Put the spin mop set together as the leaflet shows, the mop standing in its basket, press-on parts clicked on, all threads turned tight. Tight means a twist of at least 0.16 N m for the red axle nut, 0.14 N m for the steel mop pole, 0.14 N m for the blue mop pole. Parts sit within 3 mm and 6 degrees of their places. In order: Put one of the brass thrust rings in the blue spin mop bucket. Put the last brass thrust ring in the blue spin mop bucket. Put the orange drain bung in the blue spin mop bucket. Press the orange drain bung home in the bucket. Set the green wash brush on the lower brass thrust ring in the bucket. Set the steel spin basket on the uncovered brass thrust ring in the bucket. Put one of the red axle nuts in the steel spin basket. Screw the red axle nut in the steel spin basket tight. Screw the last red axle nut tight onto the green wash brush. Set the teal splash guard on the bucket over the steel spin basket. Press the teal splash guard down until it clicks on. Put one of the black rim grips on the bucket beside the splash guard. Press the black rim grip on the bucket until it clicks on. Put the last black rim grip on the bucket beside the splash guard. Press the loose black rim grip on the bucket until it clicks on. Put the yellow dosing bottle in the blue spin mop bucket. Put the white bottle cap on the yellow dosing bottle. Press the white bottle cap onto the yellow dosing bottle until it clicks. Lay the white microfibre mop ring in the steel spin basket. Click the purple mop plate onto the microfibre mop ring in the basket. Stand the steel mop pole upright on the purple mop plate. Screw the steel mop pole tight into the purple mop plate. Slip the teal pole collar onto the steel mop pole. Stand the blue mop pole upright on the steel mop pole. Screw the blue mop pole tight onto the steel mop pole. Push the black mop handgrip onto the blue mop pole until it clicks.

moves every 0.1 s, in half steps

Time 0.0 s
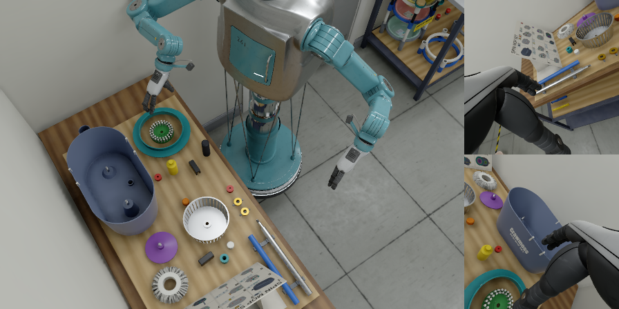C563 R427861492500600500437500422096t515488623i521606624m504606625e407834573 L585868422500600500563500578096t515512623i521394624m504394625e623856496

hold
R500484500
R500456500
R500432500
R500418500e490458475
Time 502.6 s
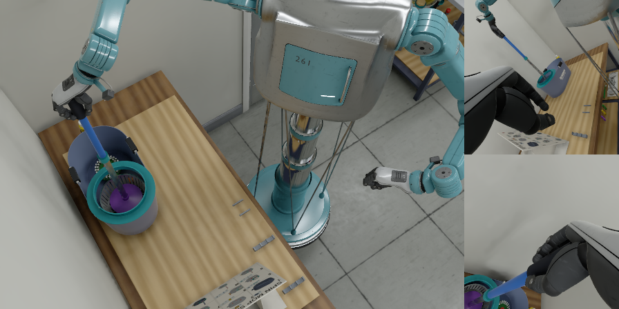C563 R392762415497600497403497478022t514523624i521558624m504563625e428718495 L595825391468594509591534477002t515466624i516441625m506456574e669786437

R494526506503526499500
R492526505501552498500e502498456
R493526503501564498500e502508444
R493526503503566499500e505506439
R493526503503566499500e511498438
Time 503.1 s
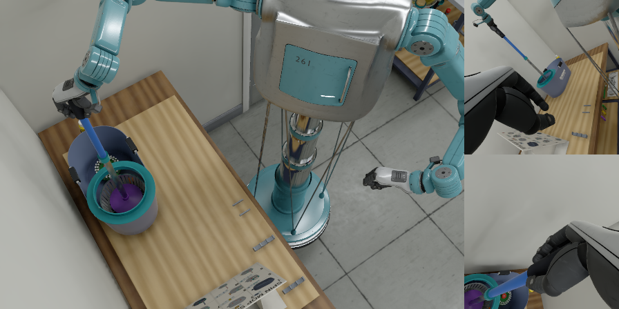C563 R392762415497600498402498519022t513523624i521558624m504563625e429717484 L595825391468594509591534477002t515466624i516441625m506456574e669786437

R495526504503560499500e513496442
R495526504503538499500
R493526503503516499500
hold
hold
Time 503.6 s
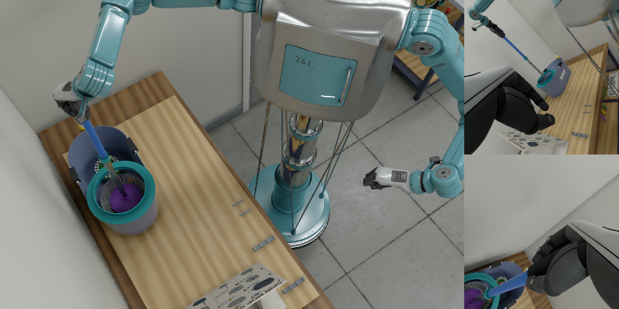C563 R392762416497600499411498545022t513523624i521558624m504563625e432715476 L595825391467594509591534477002t515466624i516441625m506456574e669786437

R493524503502516501500
R493524503502532501500
R493522503503538499500
R493522503503540499500
R493520503503540499500
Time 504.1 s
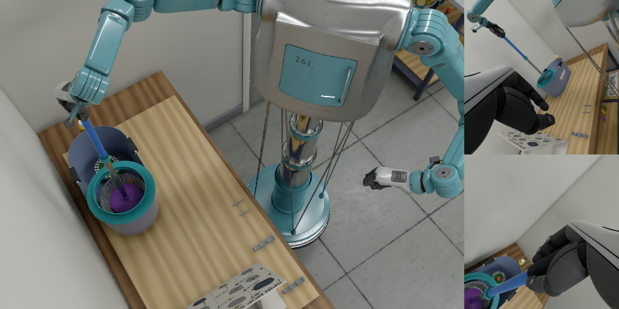C563 R392762416497600499425498566022t513523624i521558624m504563625e434715469 L595825391468594509591534477002t515466624i516441625m506456574e669786437

R493520503503540499500
R493518503502538501500
R495518504502536501500
R496518502503524499500
hold
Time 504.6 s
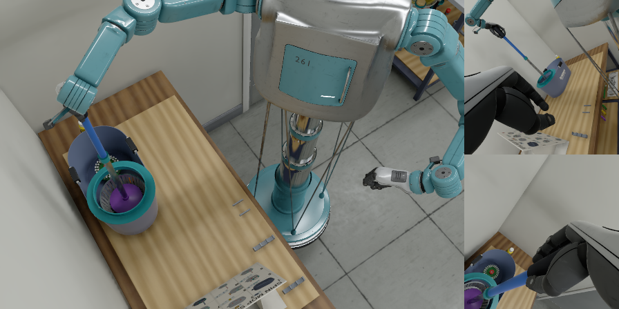C563 R392762417498600500448499585022t513523624i521558624m504563625e437717460 L595825391468594509591534477002t515466624i516441625m506456574e669786437

hold
hold
R494512501
R494506501
R496504500
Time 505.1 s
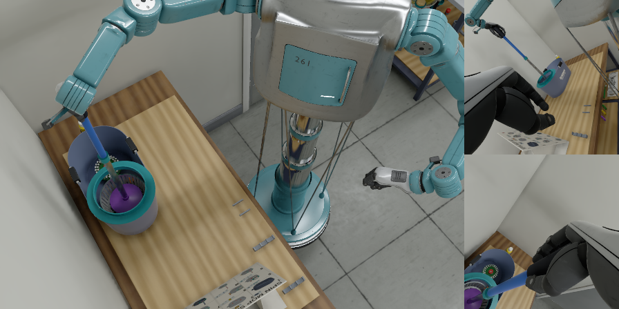C563 R392762417498600500449499586022t514523624i521558624m504563625e438717460 L595825391468594509591534477002t515466624i516441625m506456574e669786437

R496500500
R497496501
R499494502
Rt502516496i499494498m501495498
Rt501514498i499496499m500496499
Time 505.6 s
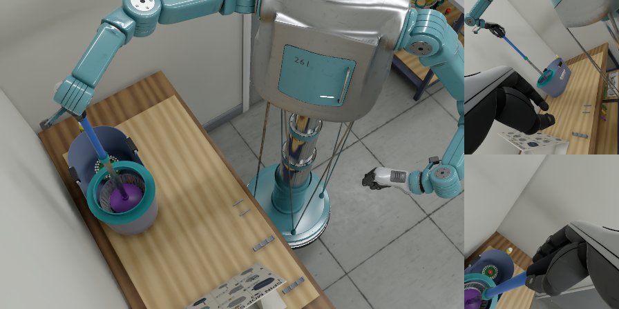C563 R391761417498600501449498586023t514523624i521558624m504563625e438717459 L594825391468594509591534477002t515466624i516441625m506456574e669786437

Rm500496498
Ri500495498
R500498500502496501500i500494498
R501498498502476501500e491486525
R499500497500454500500
